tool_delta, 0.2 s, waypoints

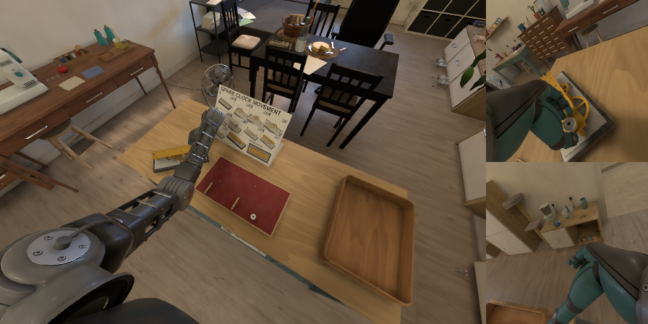R 503 494 -317, 26 57 78, 83 29 -49, 96, tips 15 -12 123, 21 106 124, 4 106 125, -13 107 122. L -229 694 537, 0 100 1, 100 0 10, 32, tips 15 -23 124, 24 -70 125, 6 -70 125, -10 -40 66. Base. Head 36 59. Camera 786, 0 85 52, 100 0 0

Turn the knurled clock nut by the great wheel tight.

R500500500 L501501500500500505490t500495500i500504500m500505500r500500500 B500500500 E500500
